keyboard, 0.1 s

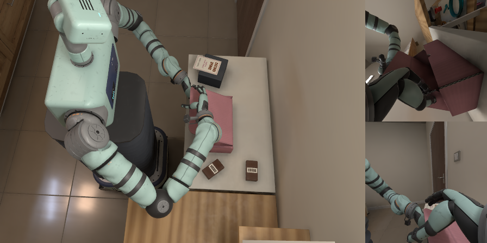R 32 1043 537, -61 57 55, 53 -23 82, 75, tips 13 -5 104, 17 83 106, 3 83 106. L 101 1149 592, 93 35 -11, 3 23 97, 0, tips 13 -24 104, 17 -34 102, 3 -37 104. Base. Camera 1250, 0 92 38, 100 -1 0

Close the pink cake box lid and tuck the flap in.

R> d3 f5 l2
